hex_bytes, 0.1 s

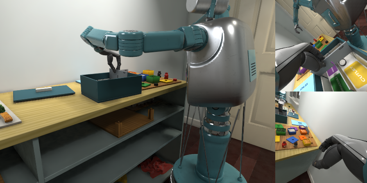R 343 26 1553, -17 95 -28, -98 -15 11, 48, tips 15 15 124, 21 78 126, 4 78 125. L -118 147 952, 12 99 10, -74 15 -66, 0, tips 15 -41 123, 24 -53 125, 7 -53 125. Base. Camera 1068, 1 27 96, 100 -2 0

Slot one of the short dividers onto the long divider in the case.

8008008008008008007F48008008008008008008008008007FB7FE80E800800800FFF800800800800800800800800800800800800
